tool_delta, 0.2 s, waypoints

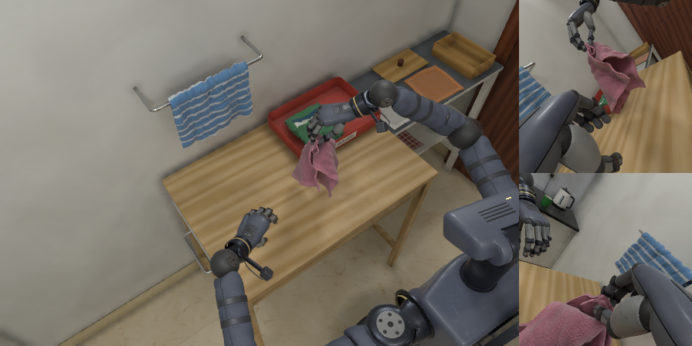R 97 956 793, -37 93 -3, -92 -38 -8, 4, tips 21 43 122, 22 64 127, 3 60 126, -13 53 122, -28 55 110. L -61 1087 573, 23 88 41, -43 47 -77, 44, tips 15 -17 124, 21 -76 125, 4 -76 126, -13 -77 122, -28 -79 109. Base. Camera 2099, -7 81 58, 100 8 0

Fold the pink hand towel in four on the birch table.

R500500500500500500496t501534479i498470487m501487493r500502500l500501500 L500501500499499500501t500500500i500500500m500501500r500500500l500501500 B500500500
